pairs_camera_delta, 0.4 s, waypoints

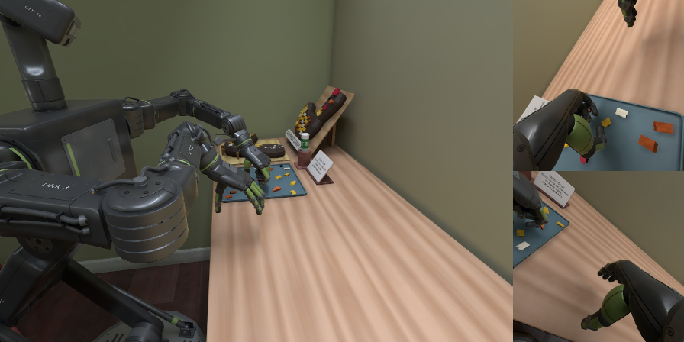R -47 94 708, 3 91 41, 100 -6 5, 88, tips 15 -5 124, 21 98 125, 4 98 126, -12 99 122, -28 99 105. L 2 47 948, 3 91 41, -81 -22 54, 9, tips 18 -30 106, 18 -64 107, 7 -44 74, -10 -40 66, -22 -39 59. Base. Camera 461, -4 -91 -41

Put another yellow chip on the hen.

R: position x=+0 y=+0 z=+0 thumb thumb_x=+0 thumb_y=+0 thumb_z=+0 index index_x=+0 index_y=+0 index_z=+0 middle middle_x=+0 middle_y=+1 middle_z=-1 ring ring_x=+0 ring_y=+0 ring_z=+0 little little_x=+0 little_y=+1 little_z=+0 | L: position x=+0 y=+26 z=+12 rotation rx=+0.0 ry=-0.7 rz=-0.6 grip=+1 thumb thumb_x=+0 thumb_y=+0 thumb_z=+0 index index_x=+0 index_y=+0 index_z=+0 middle middle_x=+0 middle_y=+0 middle_z=-1 ring ring_x=+0 ring_y=+0 ring_z=+0 little little_x=+0 little_y=+0 little_z=+0 | base forward=+0 left=+0 turn_left=+0.0
